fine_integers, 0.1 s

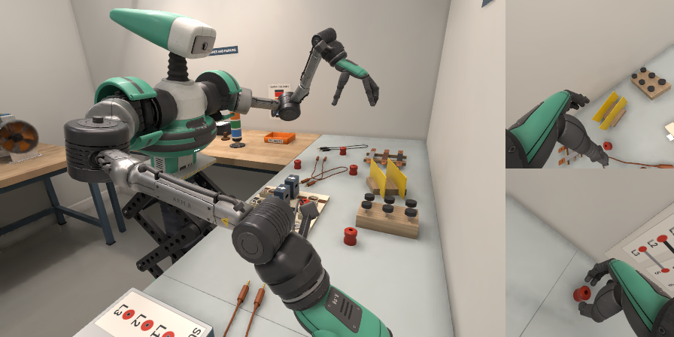R 697 -436 849, -1 -1 -100, 100 0 -1, 39, tips 15 20 124, 24 74 125, 7 73 125, -10 40 66, -22 39 60. L 565 249 1087, 0 0 -100, -100 0 0, 96, tips 15 12 123, 21 -106 124, 4 -106 125, -13 -107 122, -28 -104 102. Base. Camera 718 -676 1216, -47 81 -36, 87 49 -6
69726,-43586,84860,-22190,-22174,229,3888,1463,1965,12427,2391,7362,12532,654,7344,12487,-1018,3986,6609,-2163,3901,5965,56490,24865,108669,22205,-22214,3,9600,1510,1202,12308,2107,-10566,12423,401,-10620,12530,-1251,-10691,12154,-2811,-10438,10221,0,0,0

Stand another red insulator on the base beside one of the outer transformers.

69789,-43659,83375,-22204,-22186,204,3904,1472,1954,12429,2389,7367,12530,656,7332,12485,-1022,3977,6602,-2138,3898,5968,56514,24860,108656,22198,-22218,8,9600,1510,1202,12308,2107,-10566,12423,401,-10620,12530,-1251,-10691,12154,-2811,-10437,10222,-5,1,1
